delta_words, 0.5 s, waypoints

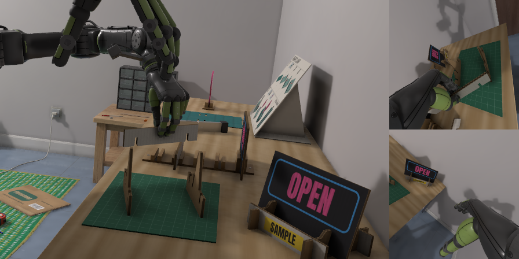R -84 66 584, 0 100 0, 100 0 6, 96, tips 15 -12 123, 21 106 124, 4 106 125, -13 107 122, -28 104 102. L -44 274 1153, 4 100 -3, -60 5 80, 1, tips 15 -38 124, 23 -54 126, 6 -54 125, -10 -42 56, -22 -42 51. Base. Camera 392, 3 22 97, 99 -11 0

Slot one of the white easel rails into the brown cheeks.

R right 0 L right 5 down 1 near 69 cw 20 close 1t502486495i498507497m500506497r500501500l500500500
